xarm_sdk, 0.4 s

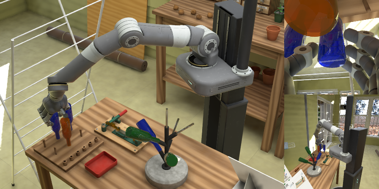R 765 -195 166, 12 -41 -90, 97 23 2, 44, tips 0 -34 176, 30 28 178, 0 33 179, -30 29 178. Base. Camera 925 1433 1388, -30 -76 -58, -92 38 -3
arm.set_servo_cartesian([765.4, -194.7, 166.5, 178.7, 25.2, 102.6])
arm.set_gripper_position(246)
arm.move_thumb(0.0, -34.0, 176.1)
arm.move_index(30.3, 28.1, 178.1)
arm.move_middle(0.0, 33.3, 178.6)
arm.move_ring(-30.3, 29.0, 177.9)
base.move(0.0, 0.0, 0.0)

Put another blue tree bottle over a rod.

arm.set_servo_cartesian([765.3, -194.5, 165.5, 178.7, 25.2, 102.7])
arm.set_gripper_position(146)
arm.move_thumb(0.0, -5.5, 164.7)
arm.move_index(30.3, 16.8, 173.7)
arm.move_middle(0.0, 15.3, 172.2)
arm.move_ring(-30.3, 17.7, 173.5)
base.move(0.1, 0.0, 0.0)
